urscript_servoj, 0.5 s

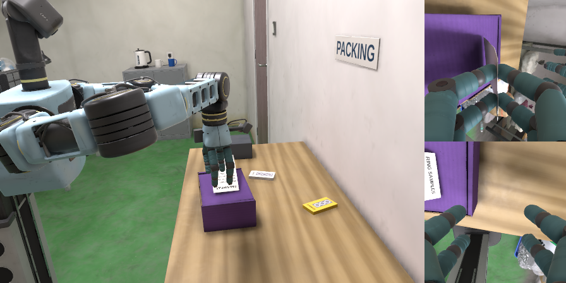R joints 108 44 -101 101 -77 89 -34, 475 -171 199, 0 0 -100, -1 -100 0, 60, tips 19 -38 131, 19 38 131, -19 39 131, -19 -38 131. L joints 85 35 -94 79 -41 56 -74, 525 4 166, -10 -81 -58, -7 -58 81, 0, tips 19 7 130, 19 -5 129, -19 -3 129, -19 8 130. Torso joints 651. Base. Camera 322 -915 548, 18 93 -33, 97 -21 -7
servoj([1.8871, 0.7691, -1.7710, 1.7684, -1.3485, 1.5473, -0.5910]) # right
rq_move(118) # right
set_thumb([0.019, -0.038, 0.131]) # right
set_index([0.019, 0.038, 0.131]) # right
set_middle([-0.019, 0.039, 0.131]) # right
set_ring([-0.019, -0.038, 0.131]) # right
servoj([1.4869, 0.6174, -1.6454, 1.3835, -0.7098, 0.9712, -1.2833]) # left
rq_move(255) # left
set_thumb([0.019, 0.007, 0.130]) # left
set_index([0.019, -0.005, 0.129]) # left
set_middle([-0.019, -0.003, 0.129]) # left
set_ring([-0.019, 0.008, 0.130]) # left
set_torso([0.651])
set_base([0.000, 0.000, 0.0000])

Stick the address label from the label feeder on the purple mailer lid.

servoj([1.8861, 0.7699, -1.7716, 1.7691, -1.3493, 1.5461, -0.5912]) # right
rq_move(117) # right
set_middle([-0.019, 0.038, 0.131]) # right
servoj([1.6059, 0.5446, -1.8298, 1.3803, -0.8961, 0.9741, -1.1271]) # left
set_thumb([0.019, -0.004, 0.124]) # left
set_index([0.019, 0.004, 0.126]) # left
set_middle([-0.019, 0.008, 0.125]) # left
set_ring([-0.019, -0.012, 0.119]) # left
set_base([0.000, 0.000, 0.0001])
